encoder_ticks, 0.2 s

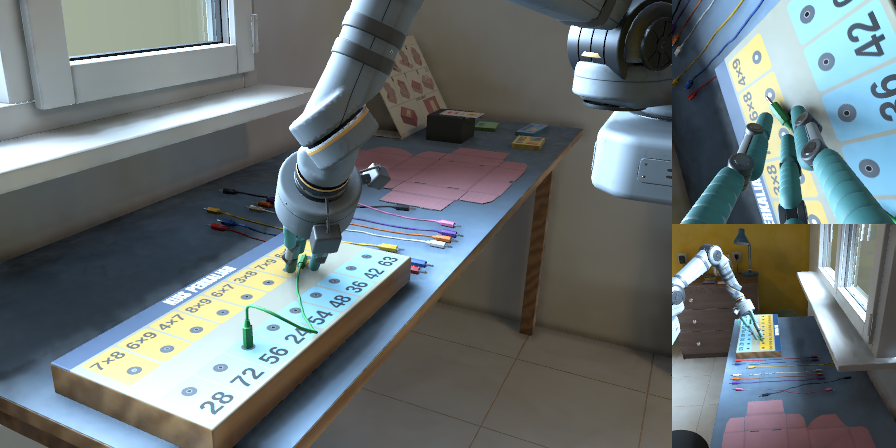R joints -58 5 58 97 -71 58 -18, 508 308 61, 43 -47 -77, -90 -30 -32, 24. Torso joints 727. Camera 58 1030 430, 45 -82 -35, -88 -48 0
1392,2102,2711,3148,1240,2703,1839,24,727

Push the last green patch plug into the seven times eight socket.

1395,2102,2720,3142,1237,2701,1840,14,727
